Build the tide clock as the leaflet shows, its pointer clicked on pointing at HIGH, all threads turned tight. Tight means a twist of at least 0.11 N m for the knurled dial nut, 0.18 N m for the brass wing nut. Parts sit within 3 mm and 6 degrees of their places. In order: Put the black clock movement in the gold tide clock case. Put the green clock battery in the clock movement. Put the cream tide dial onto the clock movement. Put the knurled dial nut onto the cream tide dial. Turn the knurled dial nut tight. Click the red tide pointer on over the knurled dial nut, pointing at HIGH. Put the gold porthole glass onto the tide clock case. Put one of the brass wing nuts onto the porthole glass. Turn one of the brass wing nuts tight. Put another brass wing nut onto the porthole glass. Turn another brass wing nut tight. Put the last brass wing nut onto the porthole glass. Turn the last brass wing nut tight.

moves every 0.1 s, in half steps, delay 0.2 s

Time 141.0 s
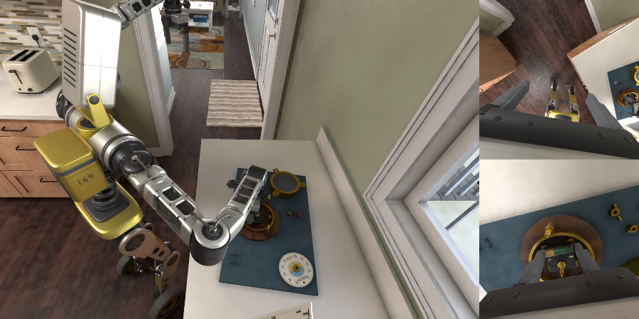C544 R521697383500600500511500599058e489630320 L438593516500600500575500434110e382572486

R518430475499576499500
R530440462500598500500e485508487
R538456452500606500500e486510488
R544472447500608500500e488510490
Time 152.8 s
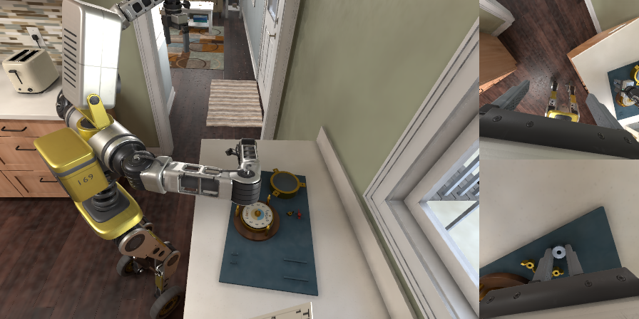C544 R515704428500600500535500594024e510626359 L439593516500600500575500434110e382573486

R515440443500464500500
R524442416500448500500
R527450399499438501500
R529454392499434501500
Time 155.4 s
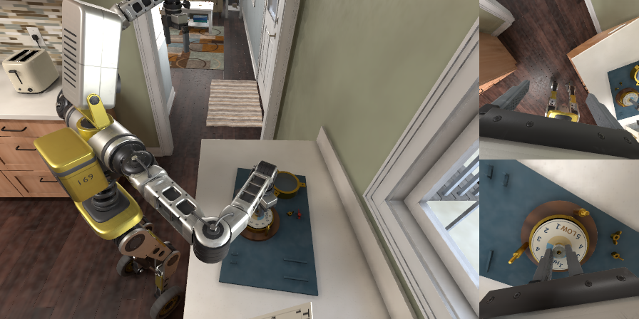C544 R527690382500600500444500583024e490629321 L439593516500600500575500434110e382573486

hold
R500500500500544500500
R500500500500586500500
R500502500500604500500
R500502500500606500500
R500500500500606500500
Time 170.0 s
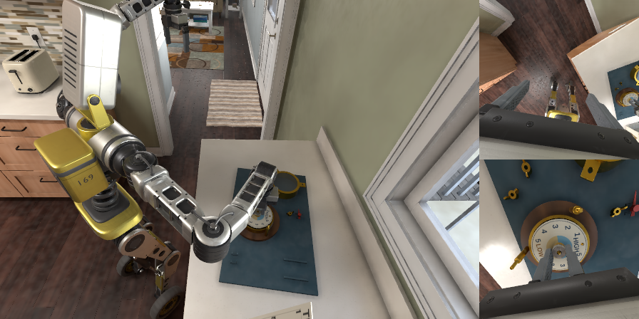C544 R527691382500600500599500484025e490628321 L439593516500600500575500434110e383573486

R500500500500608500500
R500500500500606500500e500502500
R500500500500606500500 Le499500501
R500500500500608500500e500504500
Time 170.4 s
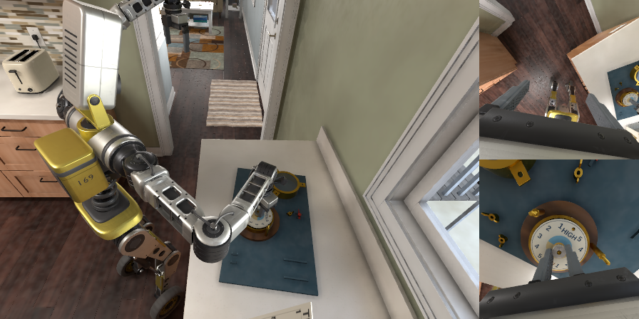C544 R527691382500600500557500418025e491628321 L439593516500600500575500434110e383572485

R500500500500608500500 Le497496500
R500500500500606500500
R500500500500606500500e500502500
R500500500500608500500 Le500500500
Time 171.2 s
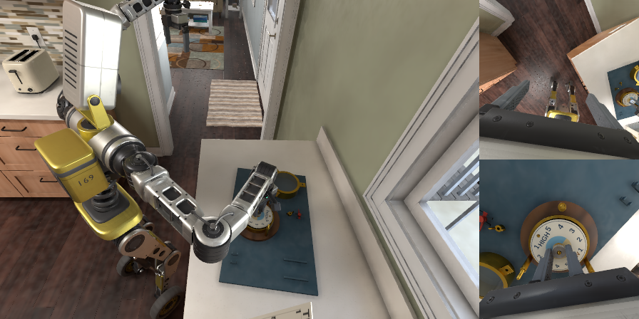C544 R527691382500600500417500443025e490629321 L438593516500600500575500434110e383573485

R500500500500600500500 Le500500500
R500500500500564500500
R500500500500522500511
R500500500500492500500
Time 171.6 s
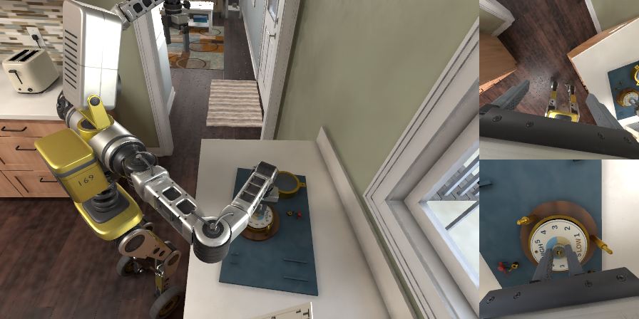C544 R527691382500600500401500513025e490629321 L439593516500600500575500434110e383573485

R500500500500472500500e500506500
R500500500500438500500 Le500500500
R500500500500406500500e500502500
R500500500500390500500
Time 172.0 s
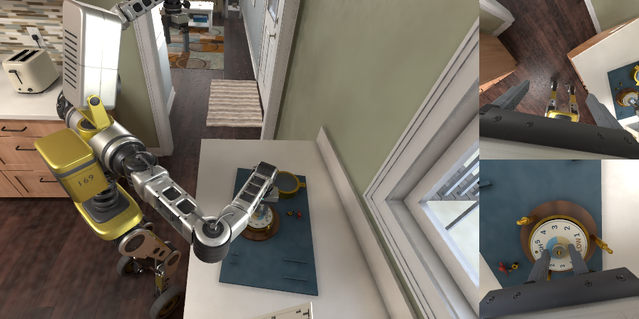C544 R527691382500600500400500502036e490629321 L438593516500600500575500434110e383573485

R500500500500388500500
R500500500500388500500
R500500500500386500500
R500500500500386500500
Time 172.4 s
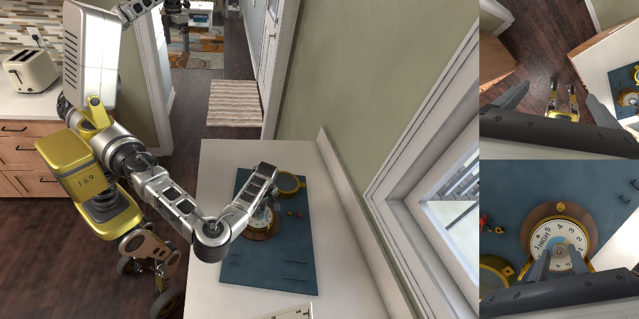C544 R527691382500600500428500430036e491629321 L439593516500600500575500434110e383573485

R500500500500388500500
R500500500500388500500
R500500500500386500500e499506499 Le500498500
R500500500500386500500
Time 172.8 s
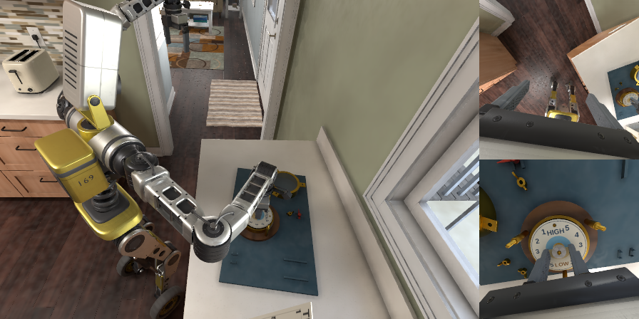C544 R527691382500600500504500400036e491628321 L439593516500600500575500434110e383573485

R501498501501388499500
R499502499500388500500
R500500500500388500500
R500500500500386500500
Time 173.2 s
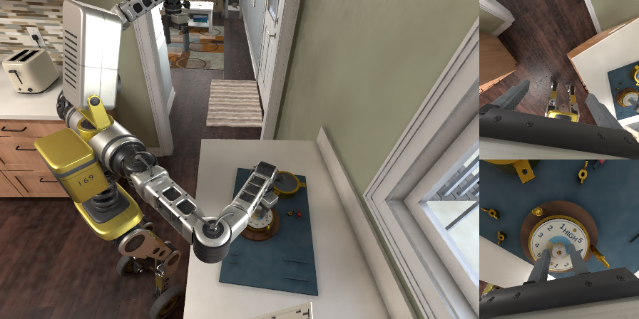C544 R527691382500600500577500436036e491629321 L439593516500600500575500434110e383573485

R500500500500386500500
R500500500500388500500
R500500500500388500500
R500500500500388500500
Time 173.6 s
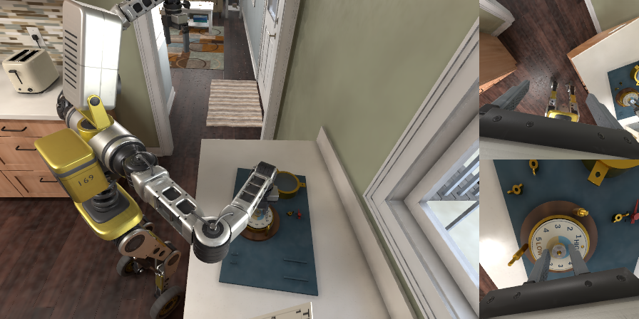C544 R527691382500600500599500514036e490629321 L439593516500600500575500434110e383573485

R500500500499386501500
R500500500499386501500
R500500500500388500500e500506500 Le500498500
R500500500500388500500
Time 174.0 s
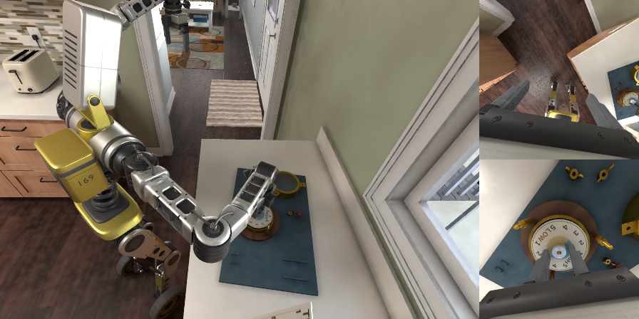C544 R527691382500600500556500583036e491628321 L438593516500600500575500434110e383573485

R500498500500394500500
R500502500500432500500
hold
R500500500
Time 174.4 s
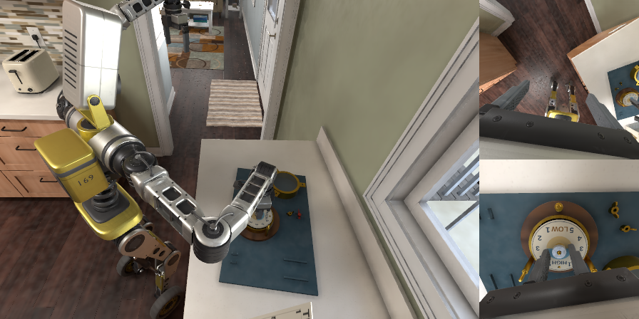C544 R527691382500600500482500598036e490629321 L439593516500600500575500434110e383573485

R500500500499500501479
hold
R500500500
hold
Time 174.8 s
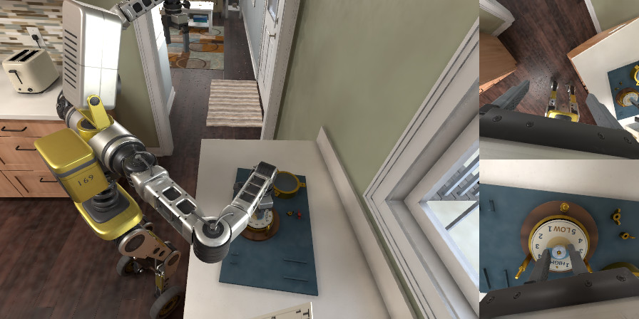C544 R527691382500600500478500598025e491629321 L438593516500600500575500434110e383573485

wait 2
R500500500500544500500
R500500500500590500500
R500500500500608500500
R500500500500606500500
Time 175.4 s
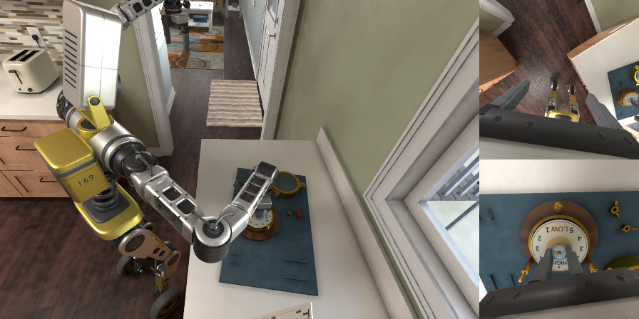C544 R527691382500600500500500600025e491629321 L439593516500600500575500434110e383573485

R500500500500606500500
R500500500500608500500
R500500500500608500500
R500500500500608500500
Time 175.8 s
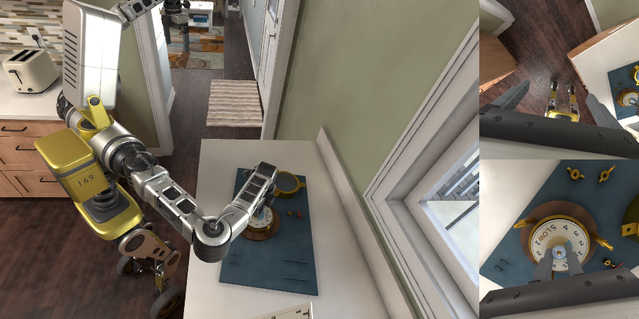C544 R527691382500600500571500571025e491629321 L439593516500600500575500434110e383573485

R500500500500608500500e499506499 Le500498500
R500500500500608500500
R500498500500608500500
R500500500500608500500
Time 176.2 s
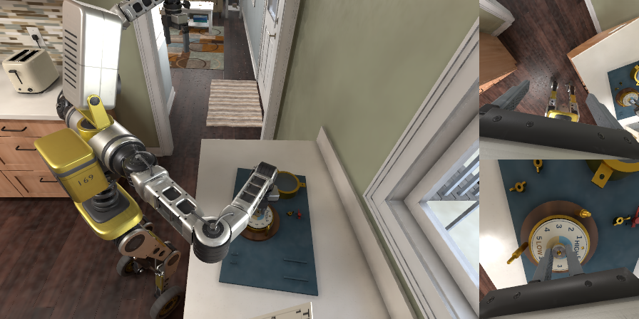C544 R527691382500600500600500499025e490629321 L439593516500600500575500434110e383572485

R500500500499608499500
R500500500499608499500
R500500500500606500500
R500500500500608500500
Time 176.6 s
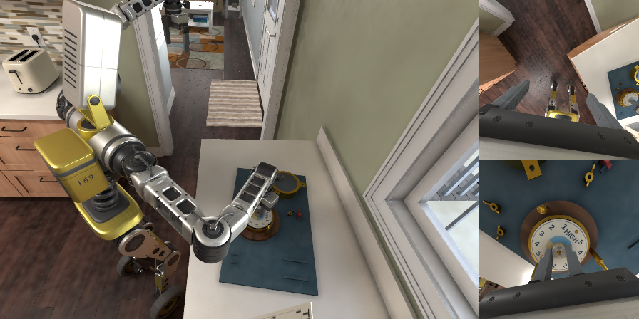C544 R527691382500600500569500427025e490629321 L439593516500600500575500434110e383572485

R500500500500608500500
R500500500500608500500
R500500500500608500500
R500500500500608500500e500508500 Le500498500
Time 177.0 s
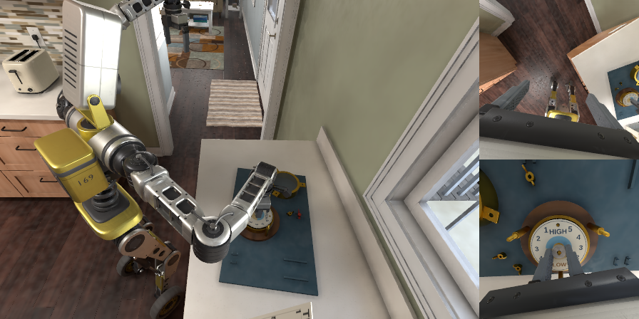C544 R527691382500600500497500400025e490629321 L439593516500600500575500434110e383572485

R500500500500608500500
R500500500500604500500
R500500500500566500500
R500500500500524500500
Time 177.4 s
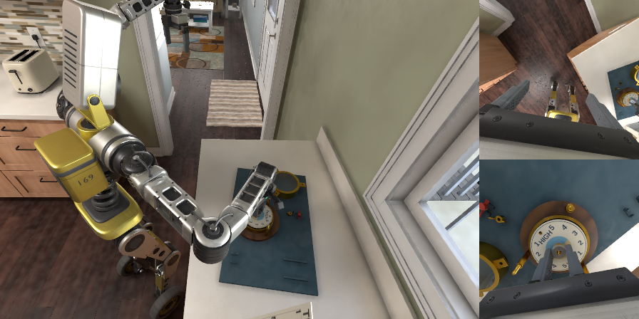C544 R527691382500600500427500431025e490629320 L439593516500600500575500433110e383572485

hold
hold
hold
R500500500500538500500
R500500500500566500500
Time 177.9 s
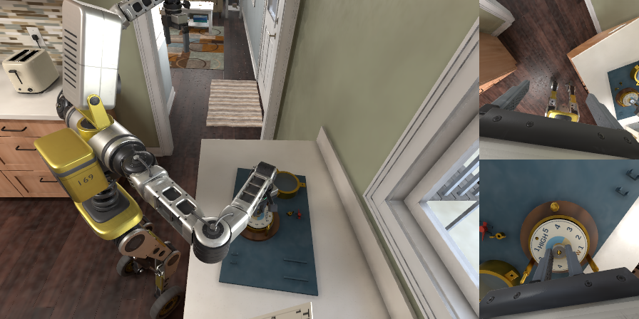C544 R527691382500600500416500446024e490629321 L439593516500600500575500434110e383572485

R500500500500550500500
R500500500500520500500
hold
hold
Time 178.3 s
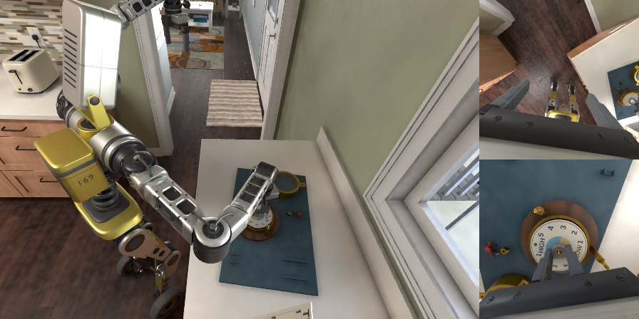C544 R527691382500600500403500474025e490629321 L439593516500600500575500434110e383572485

hold
R500500500500500500511
hold
hold
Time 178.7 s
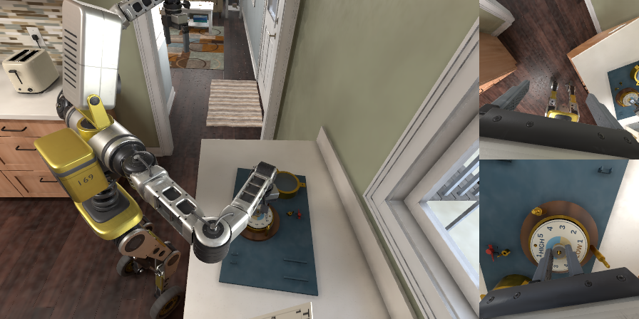C544 R527691382500600500403500476029e490629321 L439593516500600500575500434110e383572485

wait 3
R500478500
R503456500500494500485
R524452503500466500500
R548462508501432501500
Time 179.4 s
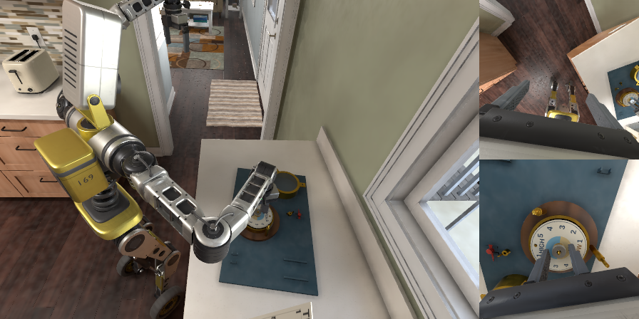C544 R527690382500600500403500476035e490629320 L439593516500600500575500434110e383572485

R562482511499408501500
R563502510500396500500
R563510510500390500500
R563512510500388500500
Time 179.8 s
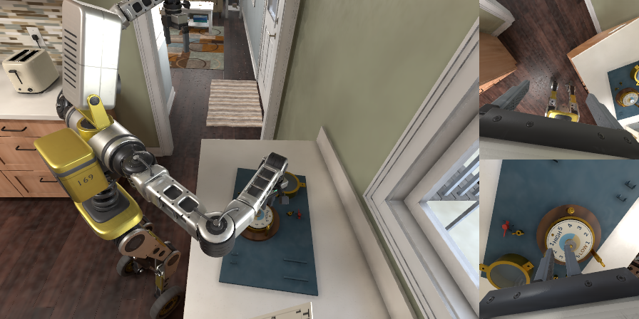C544 R536682384500600500422500437020e494628325 L439593516500600500575500434110e383572485

R565512512501388499500e526494541
R566512510501388499500e525492542 Le500502503
R565512509500388497500e525494548
R563512510500388497500e524498551
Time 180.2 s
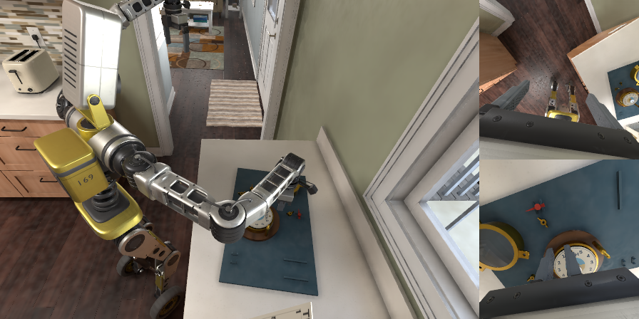C544 R549684386499600500492500400020e500627333 L439593516500600500575500434110e382572485

R563516510501388499500
R559524509501394499500
R546542506500418497500
R532556506500448497500
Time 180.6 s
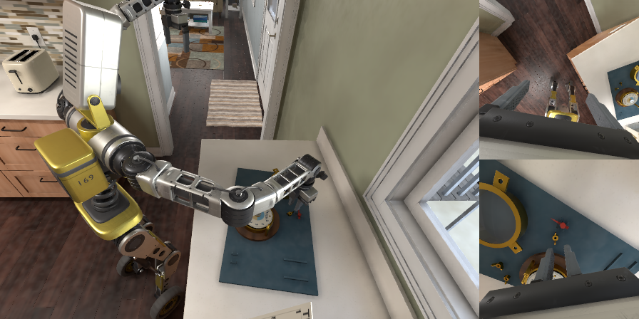C544 R563687388499600500568501426020e506627345 L439593516500600500575500434110e383573485

R515542502500474500500
R506518500
R500504500
hold
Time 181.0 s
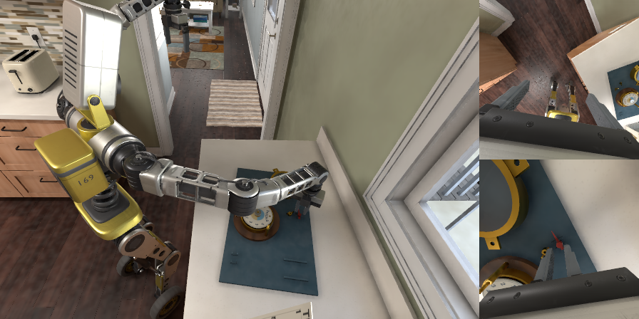C544 R570696389499600500592501461020e508630353 L439593516500600500575500434110e383573485

hold
hold
R501512501500498500500
R500524503500496500500
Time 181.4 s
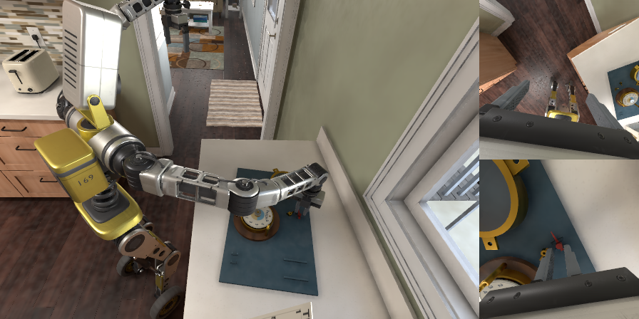C544 R570697389500600500592500462020e508630353 L439593516500600500575500434110e383573485

R500526503
R500522500
R500514500
R500508500
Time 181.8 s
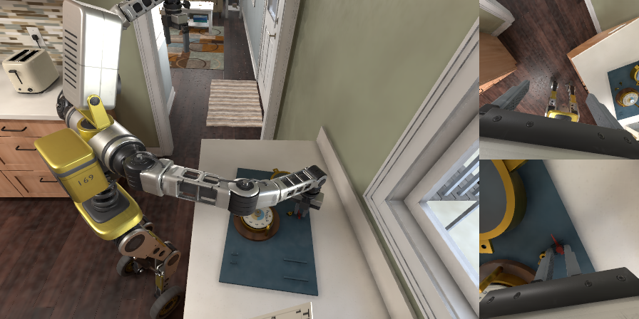C544 R570700389500600500593500463020e509632355 L439593516500600500575500434110e383573485

hold
R500502500
R500500500500500500486
hold
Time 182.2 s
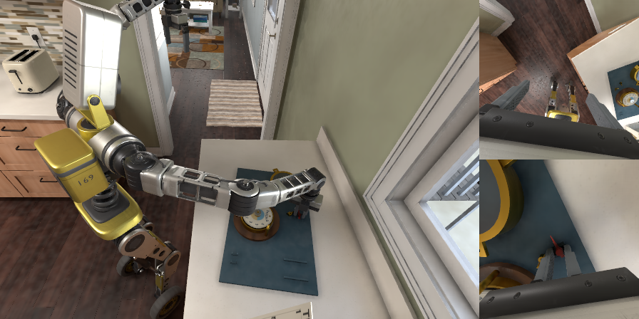C544 R570703389500600500593500463020e509632355 L439593516500600500575500434110e383573485

R500500500
hold
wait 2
R500484500
R494466500500506500500
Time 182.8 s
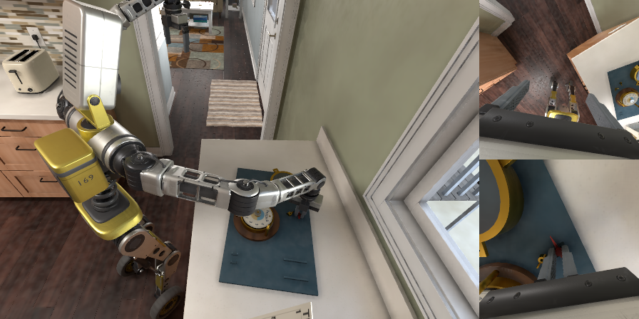C544 R570703389500600500593500463013e509632355 L439593516500600500575500434110e383573485

R471450494500532500500
R444442489500562500500
R423444486500584500500
R414454486499594501500
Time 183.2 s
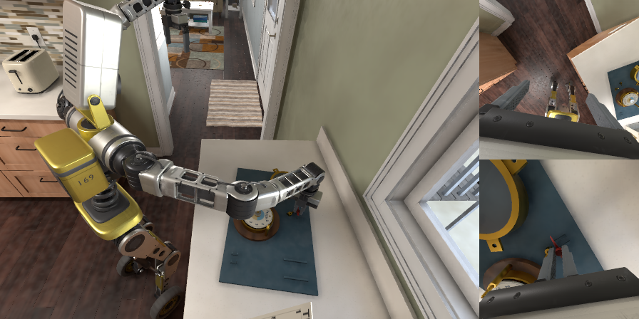C544 R566695388500600500586500449013e508630350 L439593516500600500575500434110e383573485

R407460484499602501500
R403460485500606503500
R399460484501608501500
R399464484501606501500
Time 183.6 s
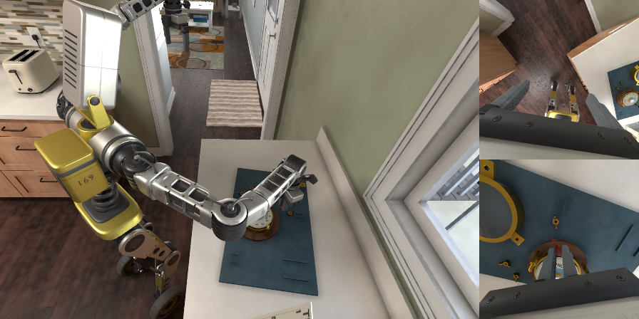C544 R548685385501600500533499405013e500628334 L439593516500600500575500434110e383573485

R420496486500580503500
R447532492500546503500
R473540497500520503500
R492522500
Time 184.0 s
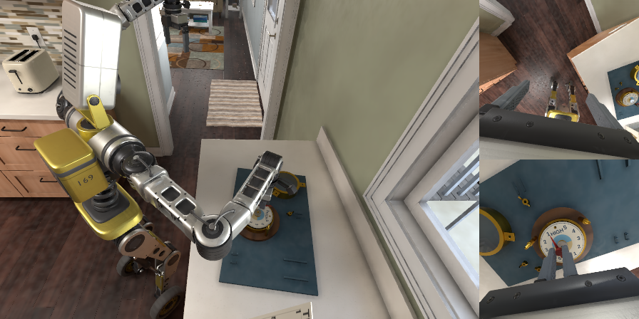C544 R529681383501600500469500405013e492629322 L438593516500600500575500434110e383573485

hold
R500502500
hold
hold
hold
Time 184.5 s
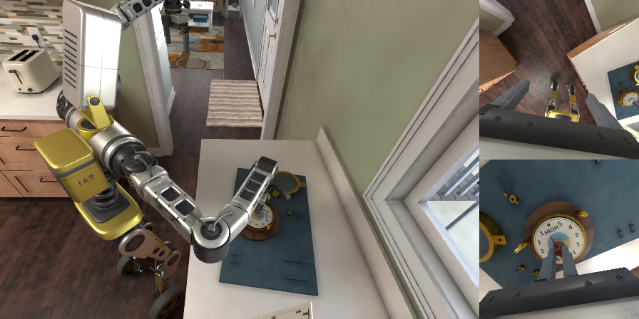C544 R527685382500600500464500407013e490629320 L439593516500600500575500434110e383573485

R501506499
R501514499
R501516499
R500512500
R500508500
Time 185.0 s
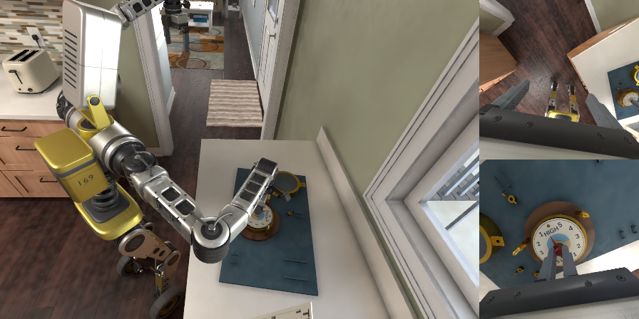C544 R527687382500600500464500407013e490629320 L439593516500600500575500434110e383573485

hold
R500502500
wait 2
R500506500
R500512500
R500516500
R500520500
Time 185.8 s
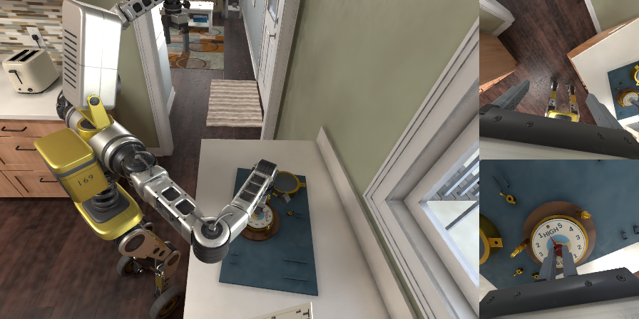C544 R527688382500600500464500407013e490629320 L438593516500600500575500434110e383573485

hold
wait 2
R500514500
R500508500
R500502500
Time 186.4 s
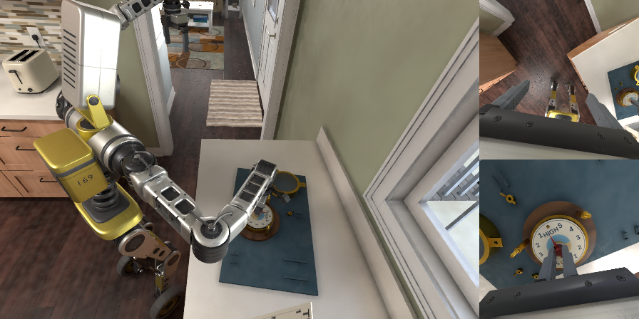C544 R527689382501600500464501407013e490629320 L438593516500600500575500434110e383572485

R500498500
R500496500
hold
hold
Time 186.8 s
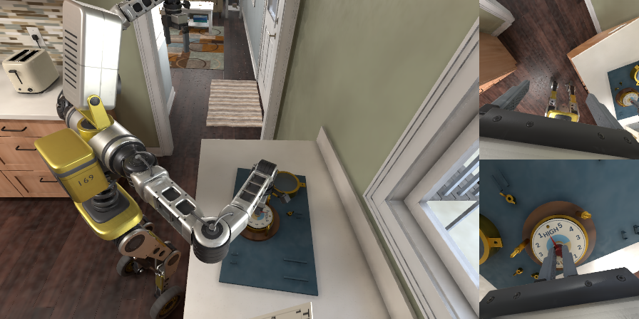C544 R527689382500600500464500407013e490629320 L439593516500600500575500434110e383573485

hold
hold
R500502500
R500504500
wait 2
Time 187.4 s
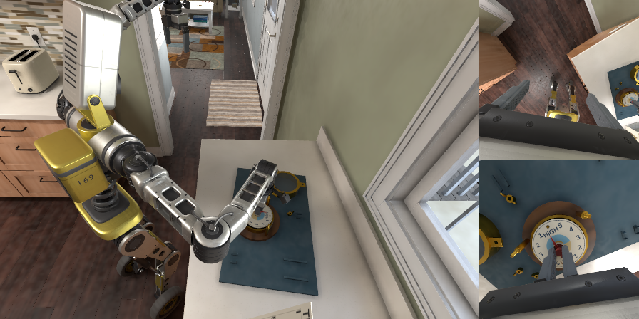C544 R527689382500600500464500407013e490629320 L439593516500600500575500434110e383573485

hold
R500502500500502500513
hold
hold
hold
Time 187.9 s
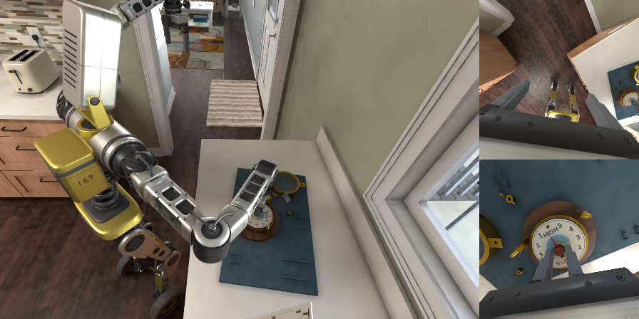C544 R527689382500600500463500407026e490629320 L439593516500600500575500434110e383573485

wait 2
R500478500
R503456506500494500514
R513448532500470500500
R525456561500442500500
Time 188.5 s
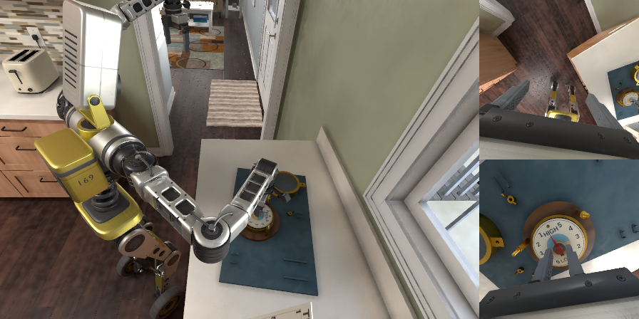C544 R527686382500600500463500407026e490629320 L439593516500600500575500434110e383573485

R533476581499416501500e553488571
R535496587500400500500e551484580 Le499498501
R535506589500394500500e546484583
R537504588501392499500
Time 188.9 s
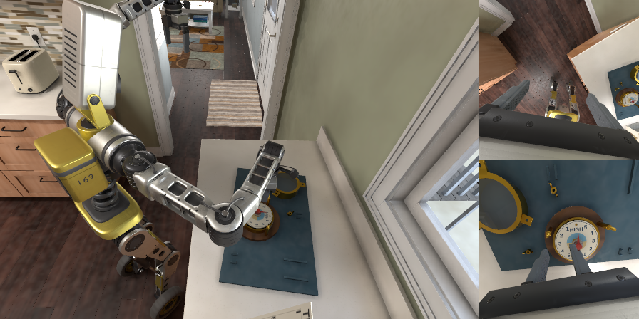C544 R533678396499600500511500401040e498627330 L439593516500600500575500433110e383572485

R535506589500390500500
R535506589501390499500
R537506591501392499500
R535508589501392499500
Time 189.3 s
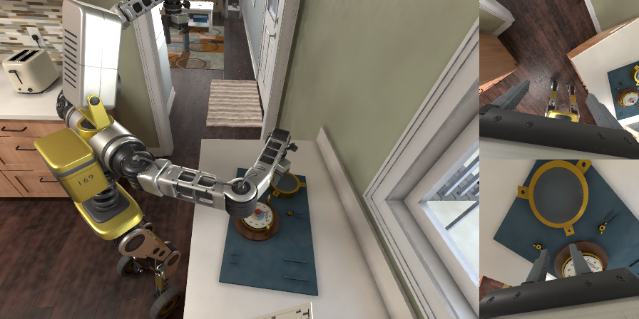C544 R541679415499600499579500439040e507625348 L439593516500600500575500434110e383572485

R535510589501392499500
R535516587501396499500e501500605
R528538566501426499500
R519554542501460499500
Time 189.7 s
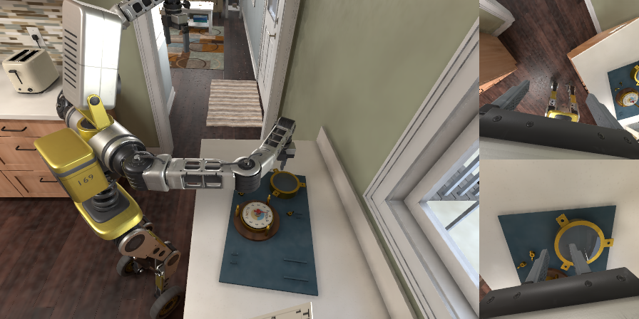C544 R548681434499600500599501513040e511625370 L439593516500600500575500434110e383572485

R510544517500484500500
R504520504
R500506500500498497500
hold
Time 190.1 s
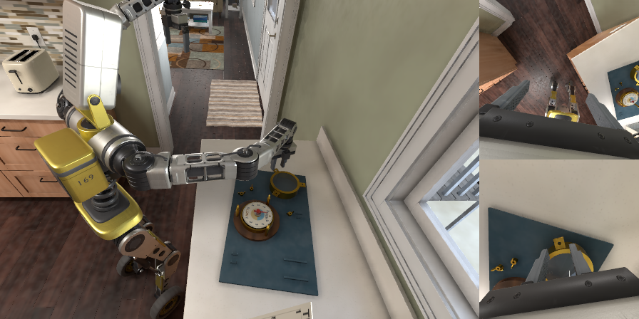C544 R552690442499600500592501540040e510628384 L439593516500600500575500434110e383572485

hold
hold
R501518501500502500500
R501536501
